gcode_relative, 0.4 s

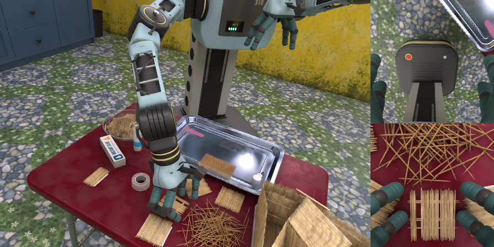R 640 -378 11, 26 22 -94, 65 -76 0, 57, tips 19 -37 119, 19 37 119, -19 36 119, -19 -37 119. L 346 -35 295, 0 0 -100, 0 -100 0, 112, tips 19 66 131, 19 -66 131, -19 -66 131, -19 66 131. Camera 1004 -529 514, -77 30 -56, 30 95 9

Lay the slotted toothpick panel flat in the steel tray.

T1 G91 G1 X-0.1 Y0.8 Z-0.6 A0.0 B0.0 C0.0 S56.8
T2 G91 G1 X-0.5 Y0.9 Z0.2
